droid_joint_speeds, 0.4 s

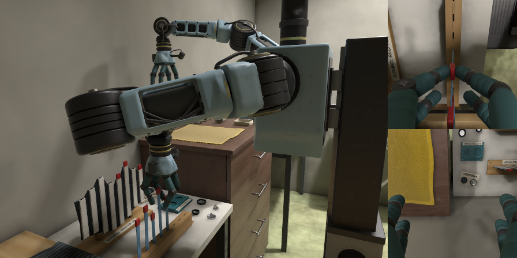R joints 130 24 -126 60 -51 94 116, 564 -216 394, 0 0 -100, 0 100 0, 112, tips 19 -66 131, 19 66 131, -19 66 131, -19 -66 131. L joints 77 46 -97 122 73 -81 78, 366 127 94, 0 0 -100, -100 1 0, 3, tips 19 9 131, 19 -9 131, -19 -22 131, -19 23 131. Torso joints 733. Base. Camera -53 731 449, 45 -87 -21, -89 -46 -2

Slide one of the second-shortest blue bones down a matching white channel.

[0.00, 0.00, 0.00, 0.01, 0.00, -0.01, 0.00, 0.00, 0.000, 0.000, 0.000, 0.000, 0.000, 0.000, 0.000, 0.000, 0.000, 0.000, 0.000, 0.000, 0.38, -0.03, 0.28, 0.01, 0.53, -0.32, -0.03, 1.00, 0.000, 0.000, 0.000, 0.000, 0.000, 0.000, 0.000, 0.000, 0.000, 0.000, 0.000, 0.000, 0.003, 0.000, 0.000, 0.000]
